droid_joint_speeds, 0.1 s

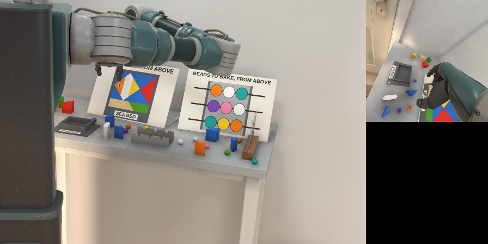R joints 69 58 -64 104 85 -63 -5, 551 -157 184, 0 0 -100, 67 74 0, 46, tips 15 5 124, 16 87 125, 6 44 74, -10 40 66, -22 39 60. Torso joints 727. Base. Camera -1081 -189 606, 94 -12 -33, -11 -99 6

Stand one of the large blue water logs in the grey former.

[-0.34, -0.12, -0.16, -0.34, -0.07, 0.42, -0.40, 0.70, 0.000, 0.042, 0.000, 0.000, -0.037, 0.000, 0.000, 0.000, 0.000, 0.000, 0.000, 0.000, 0.000, 0.000, 0.000, 0.001, 0.000, 0.000, 0.00]
